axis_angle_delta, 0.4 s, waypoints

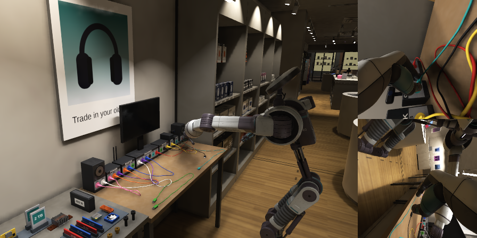R 418 -342 138, 61 44 -66, -50 86 12, 16, tips 21 33 153, 23 84 155, 9 54 92. L 983 -219 56, 75 -7 -65, -2 99 -12, 3, tips 19 -41 153, 25 -73 156, 9 -56 78. Base. Camera -138 1760 835, 49 -84 -24, -86 -50 1

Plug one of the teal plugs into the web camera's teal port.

right position: 0.0 0.0 0.0; gripper: 1.6; thumb: 0.0 0.0 0.0; index: 0.0 0.0 0.0; middle: 0.0 0.0 0.0
left position: 0.2 0.1 0.1; rotation: -0.69 -0.08 0.71 0.7; gripper: 0.0; thumb: 0.2 -1.1 -0.3; index: 0.1 0.9 -0.3; middle: 0.0 0.0 0.1
base: 0.0 0.0 0.0
